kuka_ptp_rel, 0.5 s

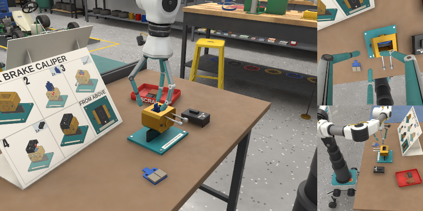R joints 101 29 -107 99 -85 74 24, 491 -24 160, 4 4 -100, -72 -69 -6, 63, tips 0 -39 199, 33 19 199, -32 19 199. Torso joints 393. Base. Camera 74 613 527, 48 -76 -44, -84 -54 2

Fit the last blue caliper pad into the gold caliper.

PTP_REL {A1 -0.36, A2 -5.75, A3 1.62, A4 0.58, A5 1.32, A6 1.61, A7 -35.86}
GRIP(70.1)
SET_torso({t1 -7.2})
